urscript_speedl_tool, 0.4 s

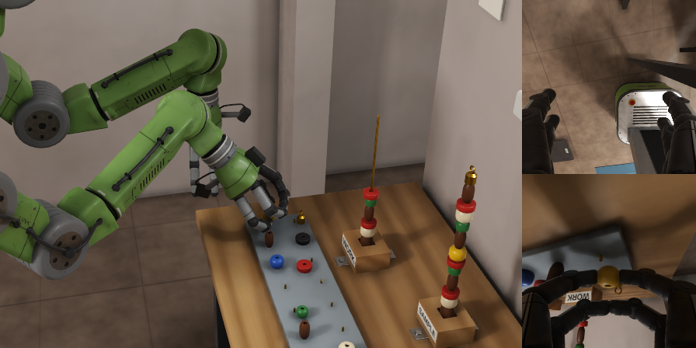R 38 809 1120, 65 75 -7, 10 0 100, 17, tips 18 -17 130, 18 17 129, -18 7 125, -18 -7 125. L -108 839 1318, 0 100 0, 3 0 -100, 126, tips 18 74 147, 18 -74 147, -18 -74 147, -18 74 147. Base. Camera 843, 0 54 84, 100 0 0

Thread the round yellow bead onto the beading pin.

speedl(in_tool([-0.153, -0.026, -0.093, 0.05, 0.02, 0.06]), a=5) # right
rq_move(250) # right
set_thumb([0.000, -0.003, 0.002]) # right
set_index([0.000, 0.003, 0.002]) # right
set_middle([0.000, 0.004, 0.001]) # right
set_ring([0.000, -0.004, 0.001]) # right
speedl(in_tool([0.000, 0.000, 0.000, 0.00, 0.00, 0.00]), a=5) # left
rq_move(0) # left
set_thumb([0.000, 0.000, 0.000]) # left
set_index([0.000, 0.000, 0.000]) # left
set_middle([0.000, 0.000, 0.000]) # left
set_ring([0.000, 0.000, 0.000]) # left
set_base([0.000, 0.000, 0.000])
